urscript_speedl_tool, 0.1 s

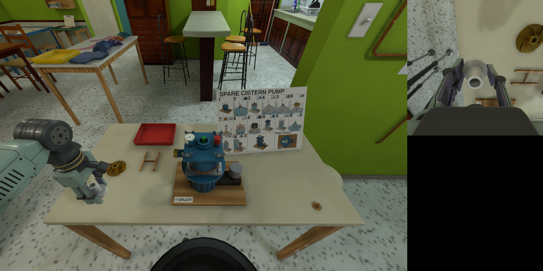R -341 477 250, 1 100 -1, -1 1 100, 47. Base. Head 0 43. Camera 593, 0 68 73, 100 0 0

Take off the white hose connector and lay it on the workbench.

speedl(in_tool([0.029, -0.009, 0.211, 0.00, 0.00, 0.00]), a=5)
rq_move(179)
set_base([0.000, 0.000, 0.00])
set_head([0.00, 0.00])
